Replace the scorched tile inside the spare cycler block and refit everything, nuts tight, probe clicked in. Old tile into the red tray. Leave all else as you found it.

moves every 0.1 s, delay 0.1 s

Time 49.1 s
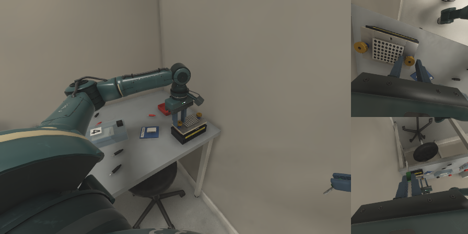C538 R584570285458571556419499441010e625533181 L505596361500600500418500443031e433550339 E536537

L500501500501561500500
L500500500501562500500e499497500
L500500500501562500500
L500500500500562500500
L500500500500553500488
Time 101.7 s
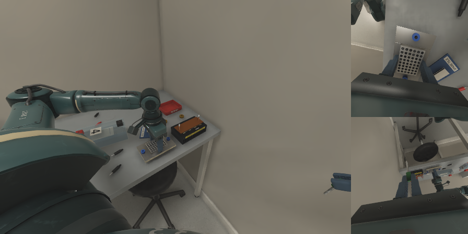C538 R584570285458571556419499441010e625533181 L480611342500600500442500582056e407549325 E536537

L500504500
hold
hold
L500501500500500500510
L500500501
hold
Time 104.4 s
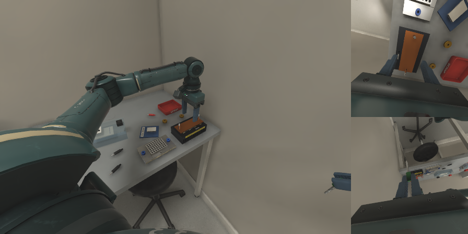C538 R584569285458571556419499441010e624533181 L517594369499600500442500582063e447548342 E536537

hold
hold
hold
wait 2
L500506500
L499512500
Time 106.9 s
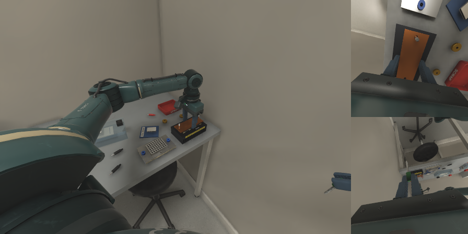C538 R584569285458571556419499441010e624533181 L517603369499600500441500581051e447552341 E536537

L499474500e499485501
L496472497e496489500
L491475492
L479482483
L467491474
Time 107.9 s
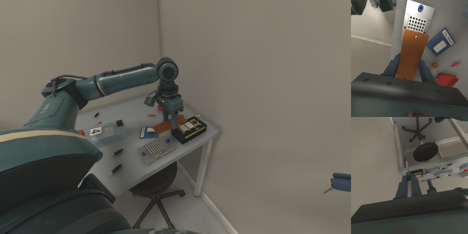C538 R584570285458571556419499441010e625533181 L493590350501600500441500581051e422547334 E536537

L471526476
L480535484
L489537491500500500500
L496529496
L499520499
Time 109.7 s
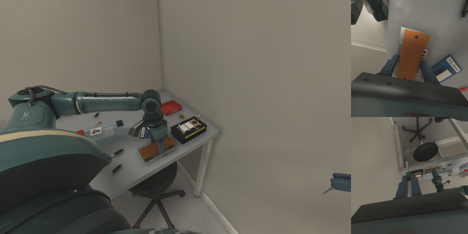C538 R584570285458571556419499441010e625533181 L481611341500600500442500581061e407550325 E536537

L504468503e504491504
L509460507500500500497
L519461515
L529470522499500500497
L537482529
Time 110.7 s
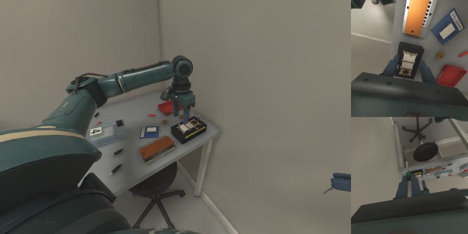C538 R584570285458571556419499441010e625533181 L508590362500600499442501581054e435547339 E536537

L535506529e542497507
L529511523500500500500e534501503
L518514515
L509516509
L503511504
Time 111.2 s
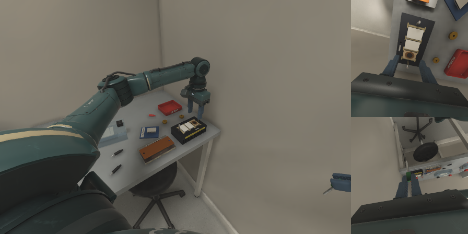C538 R584570285458571556419499441010e624533181 L523595374500600499442501581054e455547343 E536537

hold
hold
hold
hold
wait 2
L500506500
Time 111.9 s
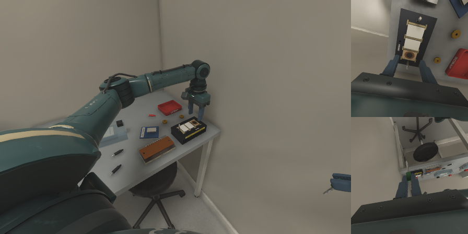C538 R584570285458571556419499441010e625533181 L524597375500600500442500581054e455549343 E536537

L500513500500499500500
L500518500
L500520500
L500517500
L500512500
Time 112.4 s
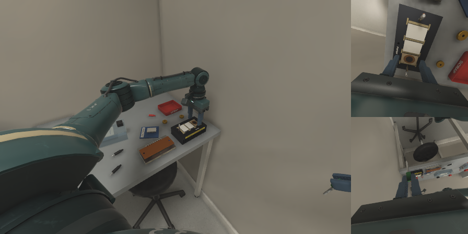C538 R584570285458571556419499441010e625533181 L524604374500600500441500581054e455552342 E536537

L500506500
hold
hold
L500500500500500500478
hold
hold
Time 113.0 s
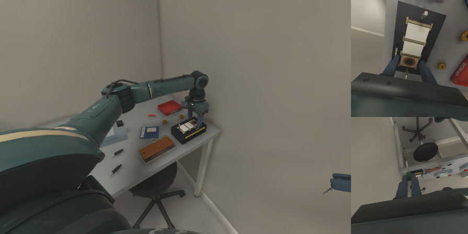C538 R584570285458571556419499441010e625533181 L524607375500600500441500581049e455553342 E536537

hold
hold
hold
L500491500
L499480501
L497470503
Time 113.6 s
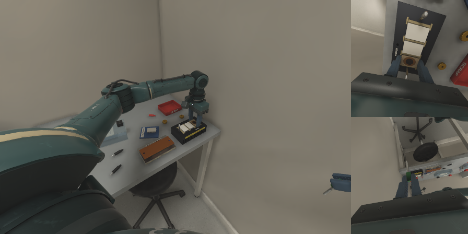C538 R584570285458571556419499441010e625533181 L524606374500600500441500581043e455553342 E536537

L495467506501499500500
L491475513503494499500
L486486521504488497500
L481495529505484496500
L477499535507483496500e484497499
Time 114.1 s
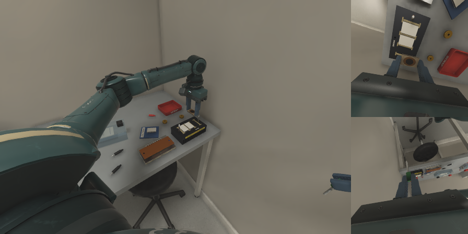C538 R584570285458571556419499441010e624533181 L520592380502600503435499576043e453548343 E536537

L475500538507482496500e484497498
L475499538507482496500e487499498
L475500538507482496500e489499498
L474500538508482496500
L474500537508482496500
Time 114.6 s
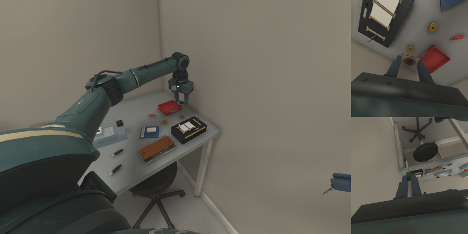C538 R584570285458571556419499441010e625533181 L507592399506598517414497550043e446546342 E536537

L476501536507482496500
L479504532507482496500
L482509527507484496500
L485517521505489497500
L488524517502494498500
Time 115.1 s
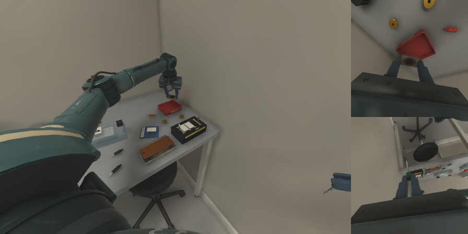C538 R584570285458571556419499441010e624533181 L495593417506595532402499520043e444548342 E536537

L493525511
L497521505
L499512501
hold
hold
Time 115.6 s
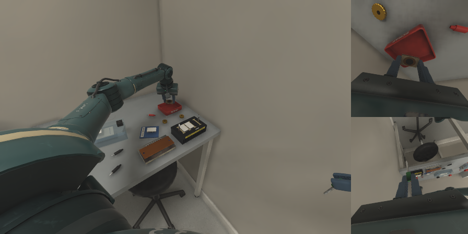C538 R584570285458571556419499441010e625533181 L492604422506594534401501515043e446552341 E536537

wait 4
L500501500
L500504500
L500506500
L501506500
L501506500
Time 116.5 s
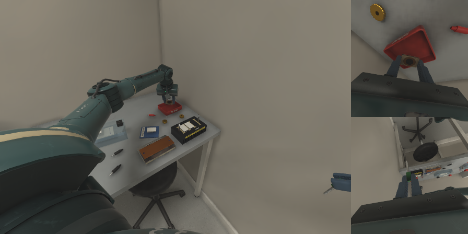C538 R584570285458571556419499441010e625533181 L492606422505594534401500515043e446553341 E536537

L500506500
L500505500
L500505500
L500506500
L500506500
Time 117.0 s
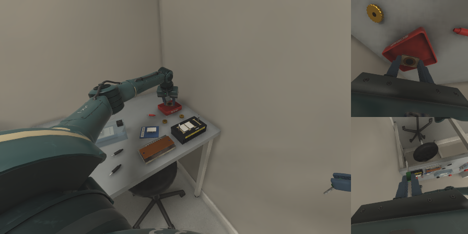C538 R584570285458571556419499441010e625533181 L492609422506594534401501515043e446554341 E536537

L500506500
L500506500
L500506500
L500505500
L500505500
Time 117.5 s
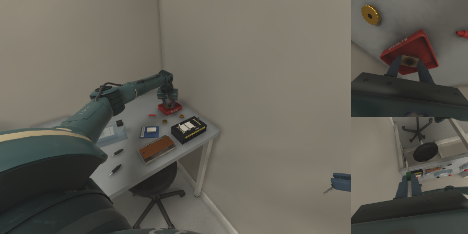C538 R584570285458571556419499441010e625533181 L492612422506594534401500515043e447555341 E536537

L500506500
L500506500
L500506500
L500504500
L500500500
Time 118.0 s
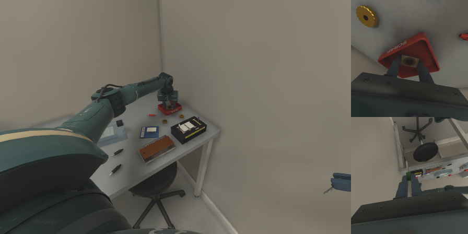C538 R584570285458571556419499441010e625533181 L492614422505594534401500515043e447557341 E536537

hold
hold
hold
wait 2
L500500500500500500510
L500500500500500500509
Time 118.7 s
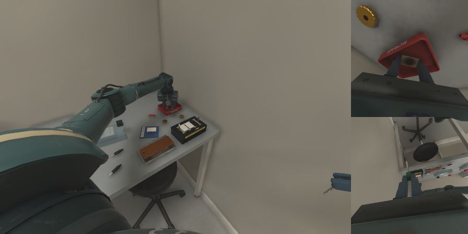C538 R584570285458571556419499441010e625533181 L492614422506594534401500515043e447557341 E536537

hold
hold
hold
hold
L500492500
L500482500
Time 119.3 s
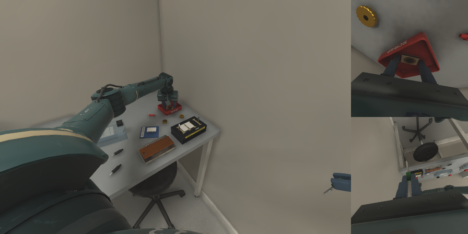C538 R584570285458571556419499441010e625533181 L492614422505594534401500515052e447557341 E536537

L500469500
L499460499
L498456495
L496459488500499501500
L490470476496497501500
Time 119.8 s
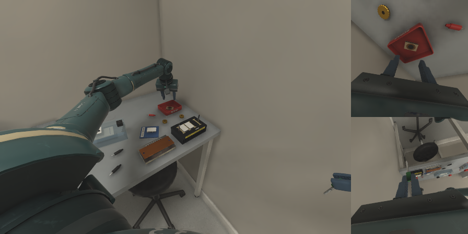C538 R584570285458571556419499441010e625533181 L491596421505594534401500515052e444551341 E536537

L486483464492495500500
L482494456490494500500e467496491
L481500451490494500500e466497490
L480502449489494501500e466498487
L480503448489494501500
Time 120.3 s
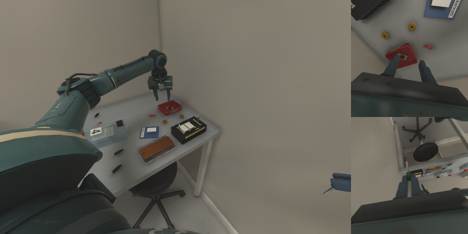C538 R584570285458571556419499441010e625533181 L483590400502598521400501505052e429547338 E536537

L480502450489494500500
L481503451489494500500
L483509457490494501500
L487517464491495501500
L491526475494497500500
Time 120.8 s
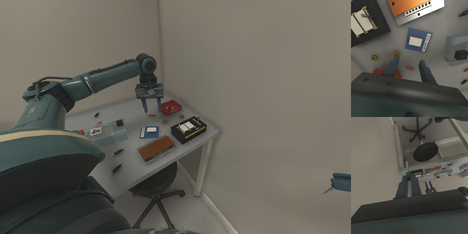C538 R584570285458571556419499441010e625533181 L473592376500600504400500494052e414547330 E536537

L495532485
L497529493
L499521498
L500510501
hold
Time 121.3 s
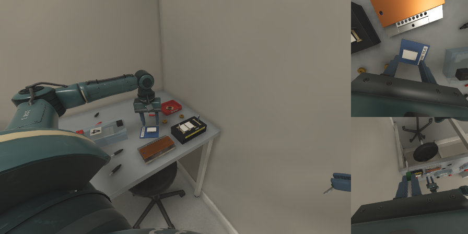C538 R584570285458571556419499441010e625533181 L471605370500600500400500493052e409549326 E536537

L500500500
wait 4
L500505500
L500511499
L500516499
L500517499
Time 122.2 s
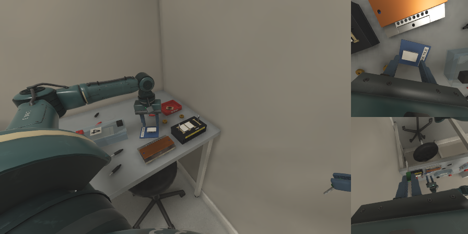C538 R584570285458571556419499441010e625533181 L471607370500600500400500493052e409550326 E536537

L499514500
L500510500
L500505500
hold
hold
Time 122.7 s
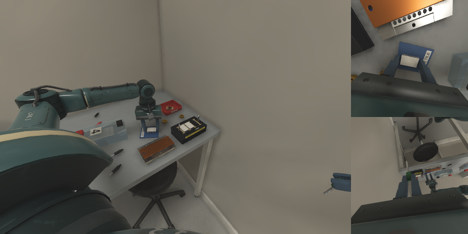C538 R584570285458571556419499441010e625533181 L471614370500600500400500493052e409551326 E536537

L500500500500500500480
hold
hold
hold
hold
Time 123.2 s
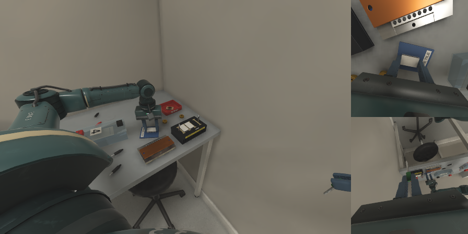C538 R584570285458571556419499441010e625533181 L471614370500600500400500493043e409551326 E536537

hold
L500491500
L501481500
L502468500
L506460500500501500500
L518460501500508500500e514493511
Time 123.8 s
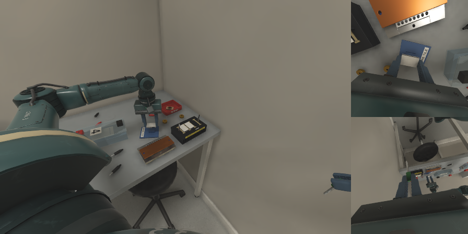C538 R584570285458571556419499441010e625533181 L472604370500600501400500493043e409550326 E536537

L531468503499517500500e524495517
L542481504499525500500e535498522
L549491505500529500500
L552498505501530500500
L553499505501529500500
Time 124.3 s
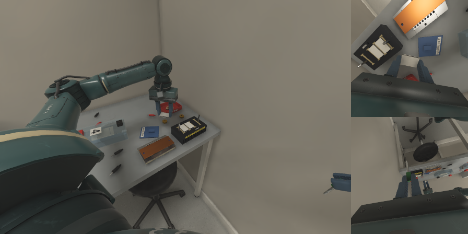C538 R584570285458571556419499441010e625533181 L491592372500600500405500531043e423548335 E536537

L552501505500529500500
L551501505500529500500
L547502504500527500500
L539505504501524500500
L527513503501516499500
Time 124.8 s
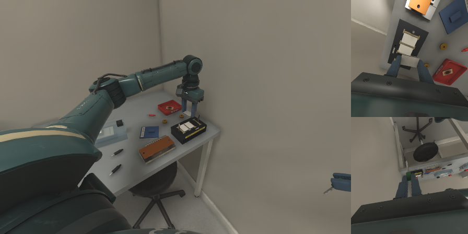C538 R584570285458571556419499441010e624533181 L518592374499600499433500574043e448549342 E536537

L516520502500507499500
L507522501500502500500
L502518500
L500511500
hold
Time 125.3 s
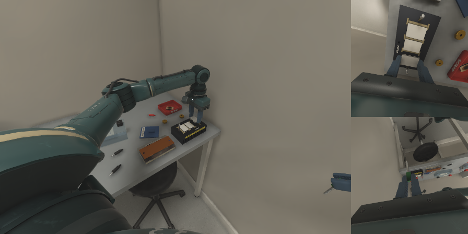C538 R584570285458571556419499441010e625533181 L524602374499600500441500581043e456553342 E536537

hold
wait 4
L500501499
L500503499
L500505499
L500505500e499499500
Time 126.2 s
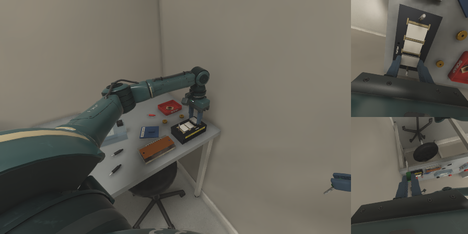C538 R584570285458571556419499441010e625533181 L524603374500600500441500581043e456553342 E536537

L500505500e499499500
L500505500e500500500
L501505500
L501505500
L500506500
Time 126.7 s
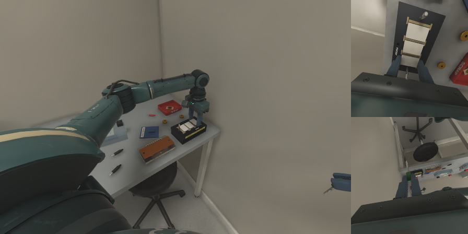C538 R584570285458571556419499441010e625533181 L524606374500600500441500581043e456553342 E536537

L500506500
L500500500
hold
hold
hold
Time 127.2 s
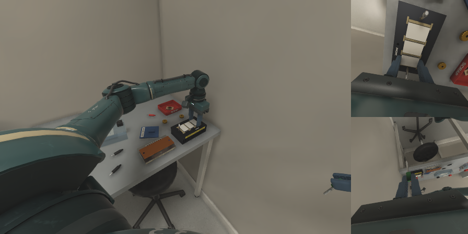C538 R584570285458571556419499441010e625533181 L524606374500600500441500581043e456554342 E536537

hold
hold
L500500500500500500510
L500500500500500500509
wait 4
L499491500
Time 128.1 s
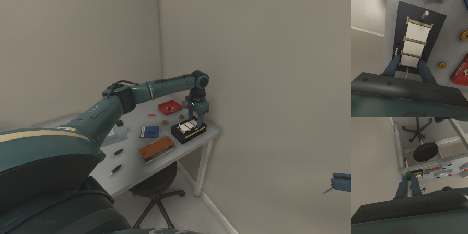C538 R584570285458571556419499441010e625533181 L524606374500600500441500581052e456554342 E536537

L499480500
L499469499
L498464497
L490471492
L480481485500501500503
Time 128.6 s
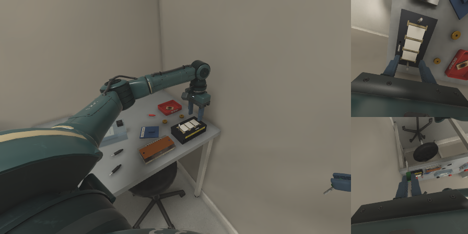C538 R584570285458571556419499441010e625533181 L523595374500600500441500581052e455550343 E536537

L469492476
L461498470500500500503e454500493
L458500467500500500500e450499489
L457501466e451497486
L457501466
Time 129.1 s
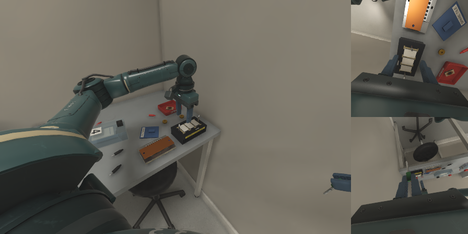C538 R584570285458571556419499441010e625533181 L507590361500600501442499581057e436549340 E536537

L458501467499500500504
L460505469
L465511472
L474520479
L483526486
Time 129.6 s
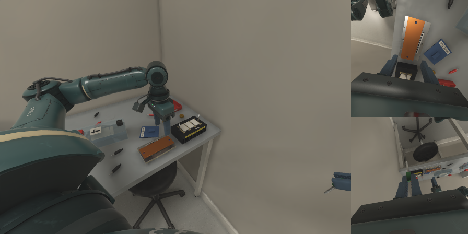C538 R584569285458571556419499441010e625533181 L486591345501600500442500581061e412547329 E536537

L491526493
L497520498
L499511500
L500504500
hold
